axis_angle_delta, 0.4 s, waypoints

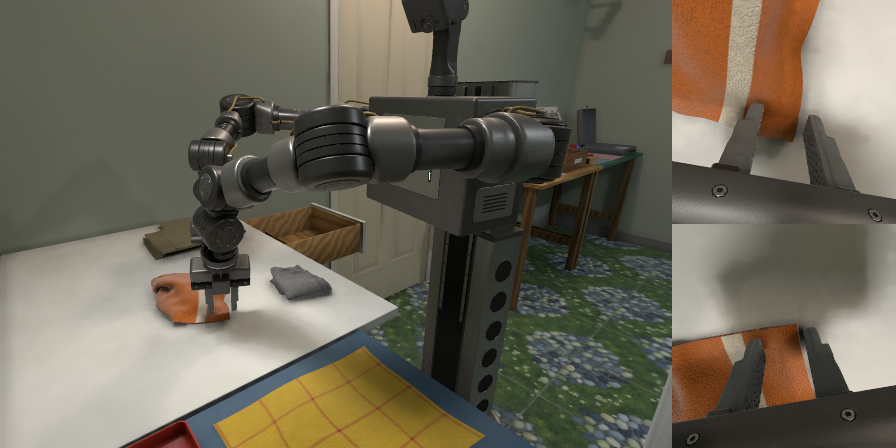R 539 -263 807, 5 -1 -100, -99 16 -5, 34. L 568 -48 810, -1 -31 -95, -98 20 -5, 36. Base. Camera 686 685 1235, -45 -83 -33, -88 47 0

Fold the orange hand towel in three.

right position: 0.3 0.0 -1.7; rotation: 0.30 -0.91 0.28 0.2; gripper: 2.6
left position: 0.3 0.0 -1.7; rotation: 0.01 0.01 1.00 0.1; gripper: 2.5
base: 0.0 0.0 0.0
